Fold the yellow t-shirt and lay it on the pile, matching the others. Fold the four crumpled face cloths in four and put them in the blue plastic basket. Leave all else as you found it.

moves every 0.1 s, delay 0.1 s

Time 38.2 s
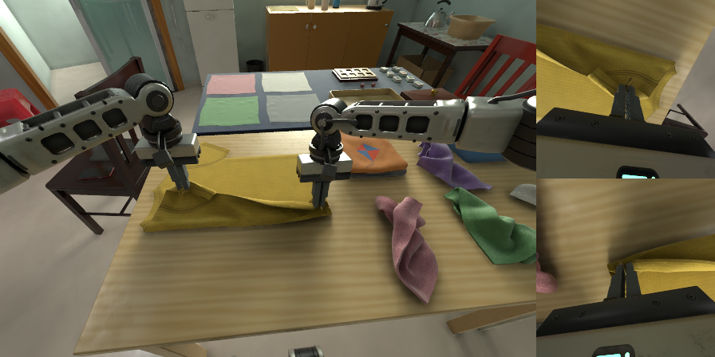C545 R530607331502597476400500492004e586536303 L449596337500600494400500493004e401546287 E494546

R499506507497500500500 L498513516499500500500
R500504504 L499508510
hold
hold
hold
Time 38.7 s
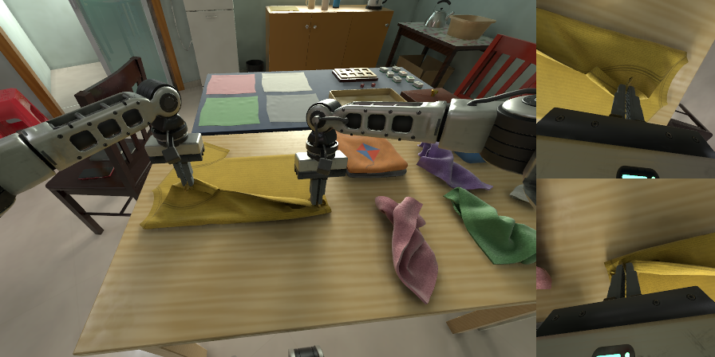C545 R530609334502596472400500493004e582538304 L449600344501600493400500493004e406547290 E494546

hold
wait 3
R500500499498500500500 L500503499499500500500
R500501499496500499500 L500505498498500500500
R500503499495500499500 L500508498497500500500
R500504498493500500500 L500510498496500500500
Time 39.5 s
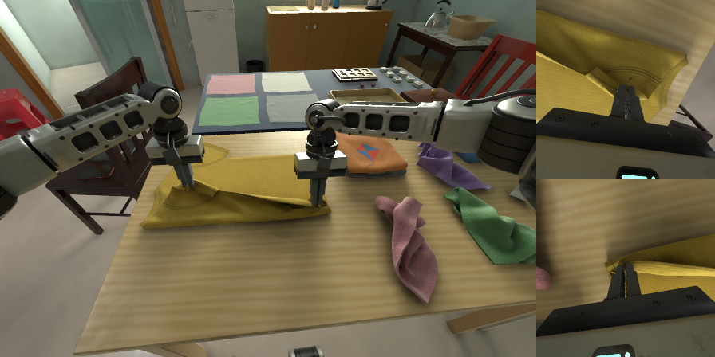C545 R530609334503595469400500492004e581538305 L449602344501600491400500493004e406548290 E494546

R500504497492500499500 L500511497495500499500
R501505497492500499500 L501512496495500499500
R501505497492500499500 L500512496495500500500
R501504497492500499500 L500512496495500500500
R500504498492500499500 L500511497496500499500
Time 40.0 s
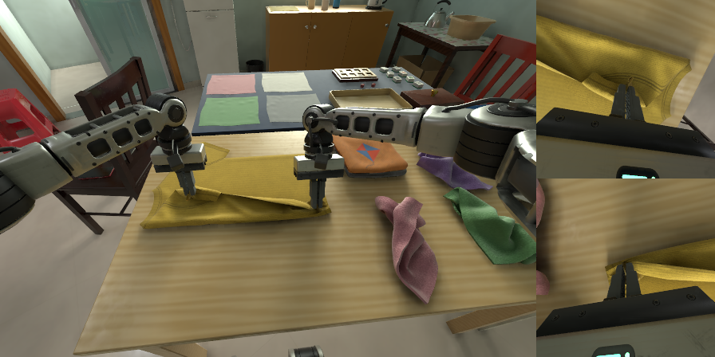C545 R531612332504589455400500493004e576541306 L449608342501598482400500493004e409550290 E494546

R500503498493500500500 L500510497496500499500
R500503498495500500500 L500508498497500500500
R500502499497500499500 L500506498498500500500
R500501499498500499500 L500503499
hold
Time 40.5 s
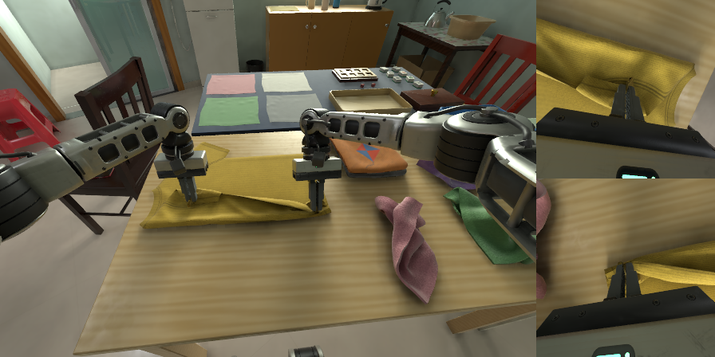C545 R531613332504584446400500492004e571544307 L449613340502597476400500493004e412552291 E494546

hold
hold
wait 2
R500497500502500500500 L500492497501500500500
R500493499503500500500 L501483494502500501500
R500491497505500501500 L502476490504500501500
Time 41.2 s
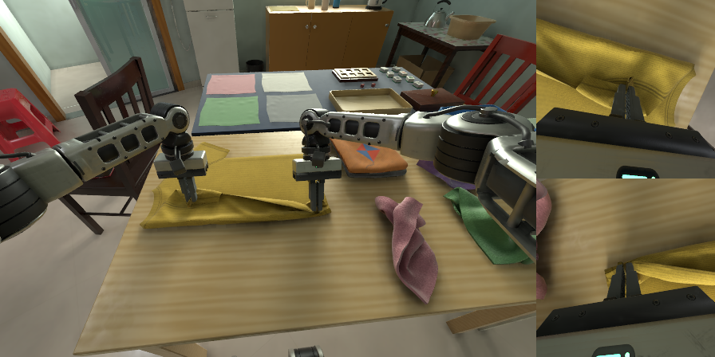C545 R531613331504584446400500492004e571544307 L449611340502597477400500492004e411552291 E494546

R500491496506500501500 L502473486505500500500e480488493
R501491495507500501500 L501473483505500500500e478488490
R501492494508500501500e519487495 L502476481505500500500
R501495491508500501500 L503480477506500500500
R501496489509501501500 L503483473506500501500
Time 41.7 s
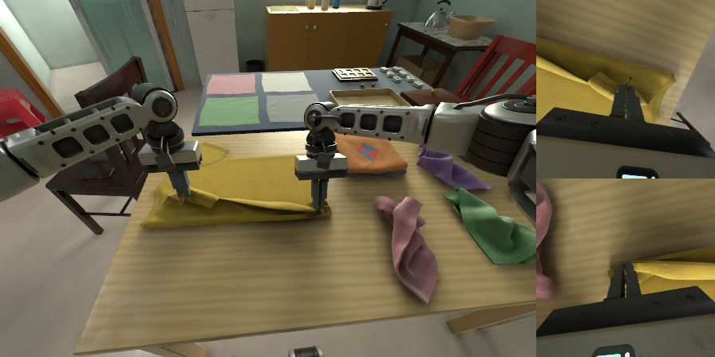C545 R531608329503590457400500492004e580539305 L449598332501599486400500493004e401547286 E494546

R502498486510501501500 L504486467506500501500
R502498484510500501500 L505487464507500500500
R501499483510500501500 L504490463506501500500
R501499483509500501500 L504494464503501500500
R502502484509500501500 L504501465501500500500
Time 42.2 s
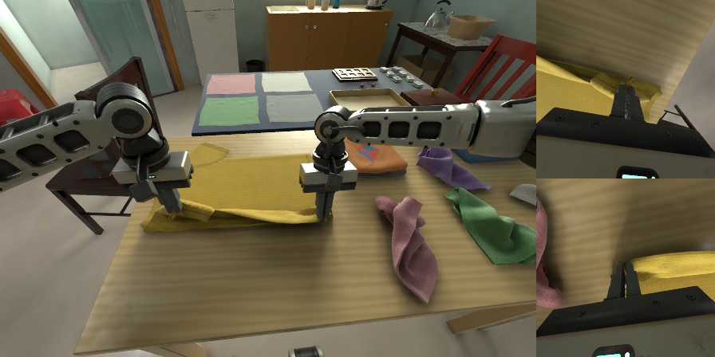C545 R532607321502597475400500493004e591535300 L451590315500600499400500493004e390546278 E494546

R502504485509500500500 L503508466
R502507485508500500500 L503515466
R502508485508500501500 L504519467
R502509486508500501500 L503521470
R501509488507500501500 L503520473
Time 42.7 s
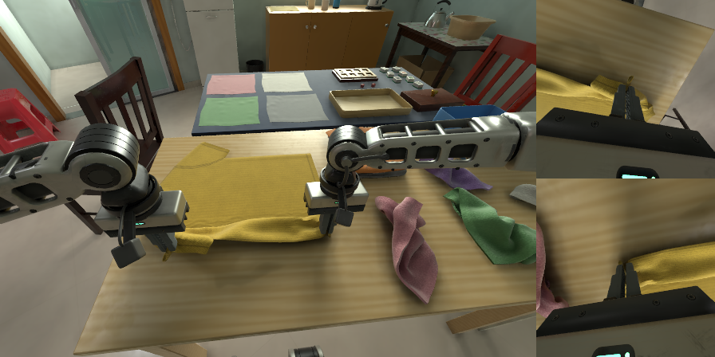C545 R532609313501600491400500493004e598535295 L453595296500600500400500493004e385549271 E494546

R501508491505500500500 L502516480
R501505494503500500500 L501511487
R500502498500500500500 L500503497
R500499502497500500500 L500497506499500500500
R500498506495500499500 L499492515
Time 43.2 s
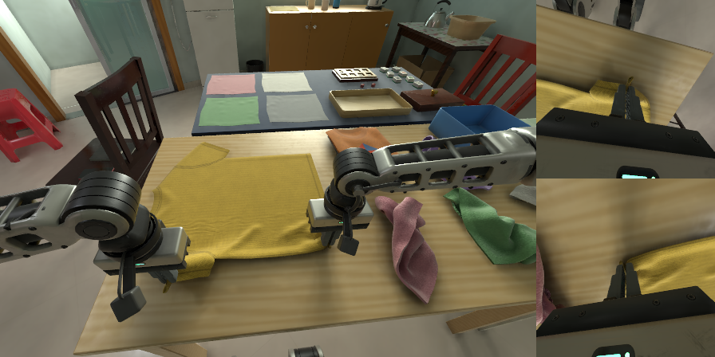C545 R533613308500600499400500493004e600536294 L453602287500600500400500493004e384553267 E494546

R500497508493500499500 L498489520499500500500e503491509
R499496510490500499500 L497487525499500500500
R498495511489500499500 L497486528499500500500
R498495512488500499500 L497486529498500500500
R499496511488500499500e485497510 L498488530
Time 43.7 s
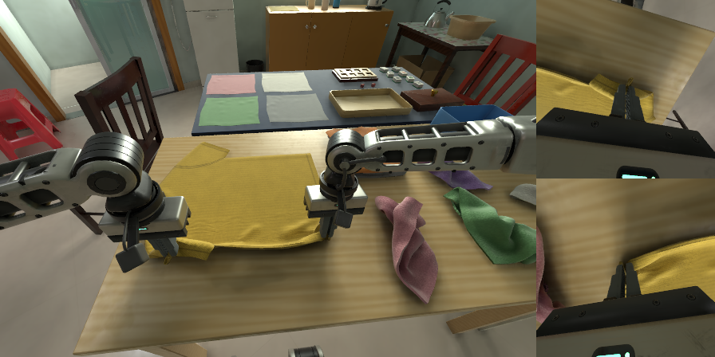C545 R532611313501599484400500493004e596536297 L452596298500600498400500493004e386549272 E494546

R499497511489500499500e484499510 L497491529499500500500
R498498511490500499500 L497494527498500500500
R498499510490500499500 L497498526497500500500
R499501510490500499500 L497503525497500500500
R499502510491500499500 L497507524497500499500
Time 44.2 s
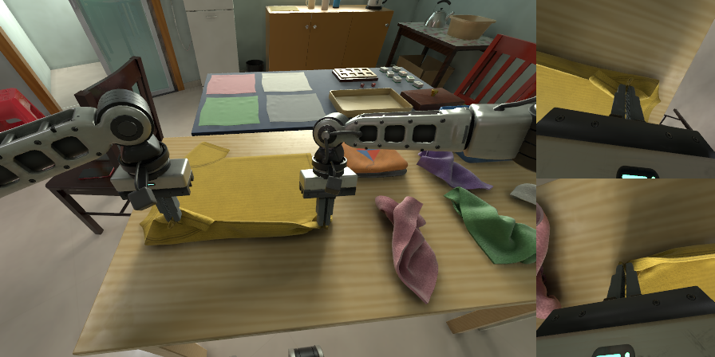C545 R532609319503593464400500493004e588536302 L451592313500600493400500493004e391547278 E494546

R499502510491500499500 L497508523496500499500
R499502510491500499500 L497510522495500500500
R499503509492500499500 L498511521495500500500
R499503507493500499500 L498511518496500500500
R499503506493500499500 L498512516496500500500
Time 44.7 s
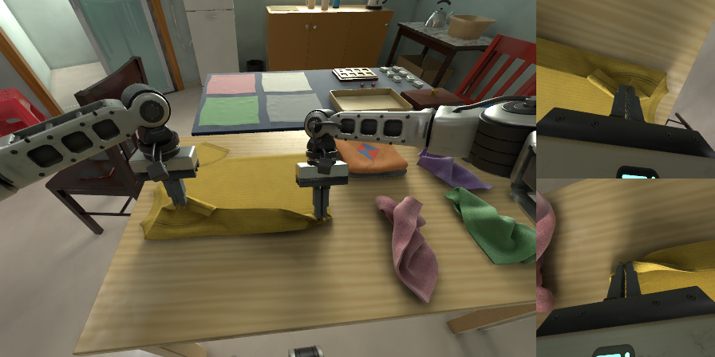C545 R531610324504585448400500493004e579540305 L450596326501599485400500493004e398548284 E494546

R500503506493500499500 L498513515496500500500
R500503505494500499500 L498514514496500499500
R500503504495500499500 L498514512496500499500
R500503503495500500500 L499515510496500500500
R500503503496500500500 L500516509495500500500
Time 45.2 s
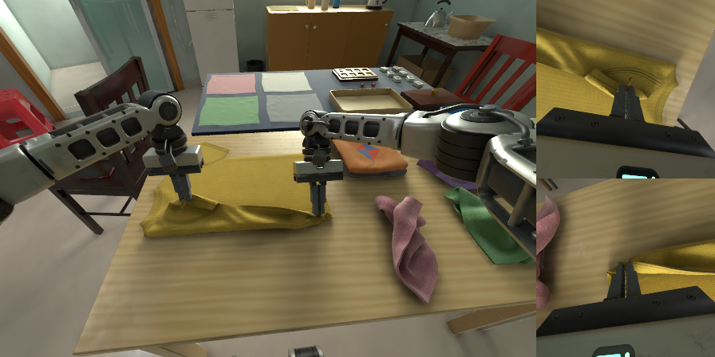C545 R531611327505578438400501493004e570544307 L449604334502597476400500493004e406550288 E494546

R499502503497500500500 L500516507495500500500
R499502502 L499514505496500500500
R500502501499500499500 L499511504497500500500
R500502501499500499500 L500506502
R500501500 L500502501
